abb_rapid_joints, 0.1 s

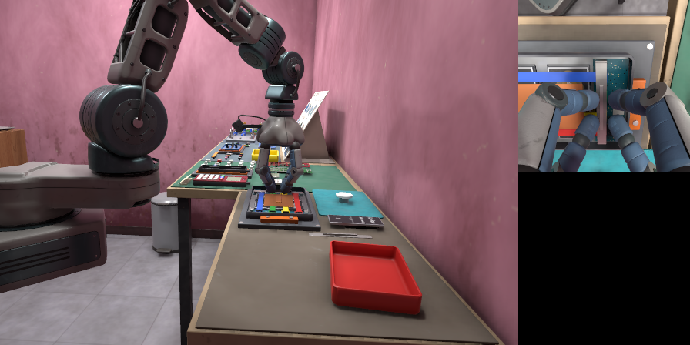R joints 38 -36 14 113 0 53 -4, 537 -117 37, 0 0 -100, 100 3 0, 22, tips 0 -20 157, 21 0 157, 0 20 157, -21 0 157. Torso joints 507. Base. Camera -26 -689 240, 64 74 -21, 76 -65 3
MoveAbsJ [38.5,-36.4,13.8,113.2,0.3,53.1,-3.9], vmax, fine, tool0;
g_MoveTo 21.8;
Set_thumb [0.0,-20.3,157.2];
Set_index [20.7,0.0,157.3];
Set_middle [0.0,20.5,157.2];
Set_ring [-20.6,0.0,157.3];
Set_torso [506.7];
Set_base [0.0,0.0,0.0];

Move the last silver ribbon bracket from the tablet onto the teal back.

MoveAbsJ [38.6,-36.3,14.1,113.3,0.2,52.6,-4.0], vmax, fine, tool0;
g_MoveTo 14.5;
Set_thumb [0.0,-16.3,157.3];
Set_index [15.7,0.0,157.3];
Set_middle [0.0,16.5,157.2];
Set_ring [-15.6,0.0,157.3];
Set_base [-0.2,0.0,0.0];
